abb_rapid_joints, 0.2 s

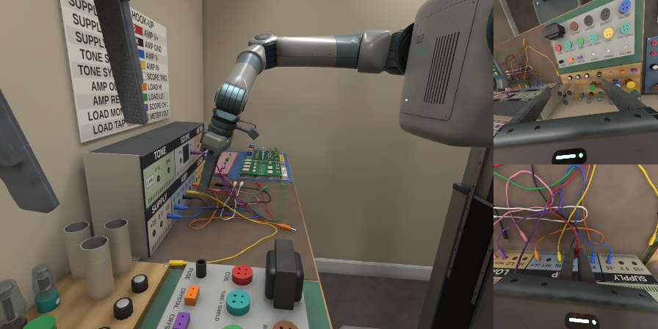R joints 94 23 -117 105 -113 65 -82, 632 -95 91, 30 -4 -95, 14 99 0, 11. L joints 122 58 -125 91 -57 73 -162, 617 384 314, 3 -33 -94, 9 94 -33, 128. Torso joints 761. Base. Camera 463 610 367, 6 -96 -28, -100 -8 3
T_ROB_R: MoveAbsJ [93.9,22.8,-117.5,105.0,-112.9,65.4,-81.8], vmax, fine, tool0;
T_ROB_R: g_MoveTo 10.5;
T_ROB_L: MoveAbsJ [122.4,58.2,-125.5,90.9,-56.5,73.2,-161.8], vmax, fine, tool0;
T_ROB_L: g_MoveTo 128.0;
Set_torso [761.2];
Set_base [0.0,0.0,0.0];

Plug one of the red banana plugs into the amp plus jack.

T_ROB_R: MoveAbsJ [90.9,20.8,-118.3,99.6,-115.0,60.8,-89.0], vmax, fine, tool0;
T_ROB_R: g_MoveTo 0.3;
T_ROB_L: MoveAbsJ [122.5,58.2,-125.5,91.0,-56.5,73.2,-161.8], vmax, fine, tool0;
Set_base [-0.2,0.0,0.0];
